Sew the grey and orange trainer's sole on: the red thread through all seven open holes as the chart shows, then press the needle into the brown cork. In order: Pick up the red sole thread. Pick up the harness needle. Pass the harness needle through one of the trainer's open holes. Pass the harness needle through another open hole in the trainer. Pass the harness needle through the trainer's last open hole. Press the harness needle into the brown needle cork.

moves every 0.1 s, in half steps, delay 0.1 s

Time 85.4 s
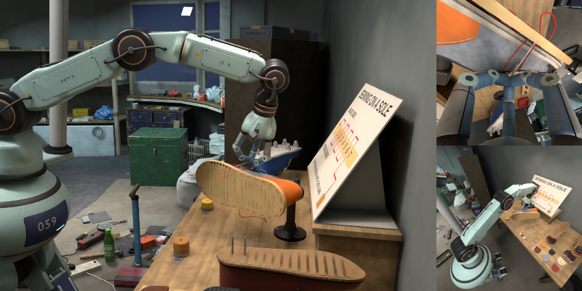C514 R523575510480595522433470569000t500493634i505505634m493504634e450500500

hold
hold
hold
hold
R490500490
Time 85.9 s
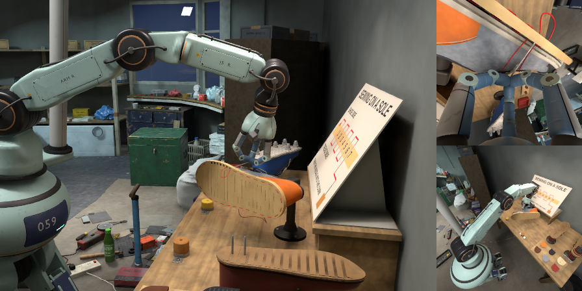C514 R523575510480595522433470569000t500493634i505505634m493504634e450500500

R484500484
R479500481
R479500481
R490498498
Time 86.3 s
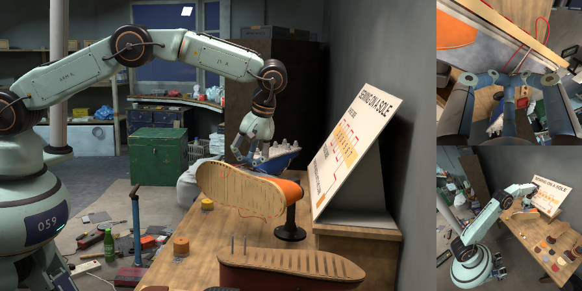C514 R520575508480595522433470568000t500493634i506505634m492505634e448497498

R500500514
R495500525
R485502529
R481502528500502500500
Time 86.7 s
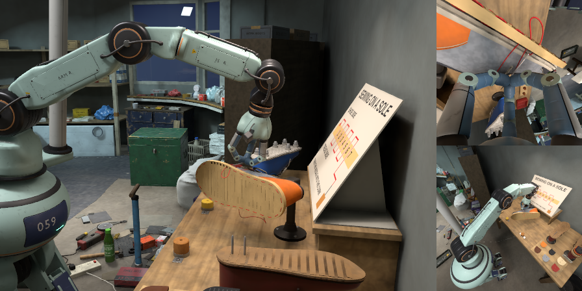C514 R519575511480595522434470569000t500493634i506505634m493504634e447495500

R483500525
R490500515
R497500505
hold
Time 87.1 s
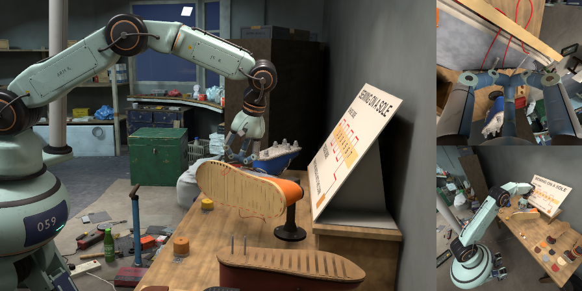C514 R516575516480595522434470569000t500493634i506505634m493504634e446492502

hold
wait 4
R503500499
R507498497
R500498493
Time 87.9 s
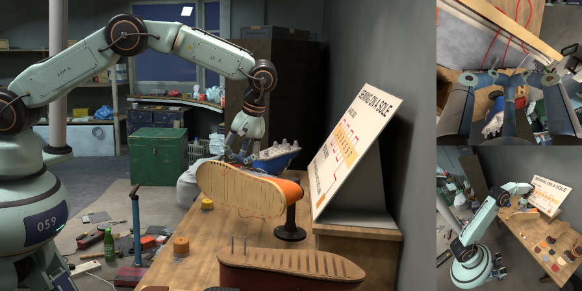C514 R516575515480595522434470569000t500493634i506505634m493504634e446492502

R491500489
R486500485
R483500486
R481500485499498502500
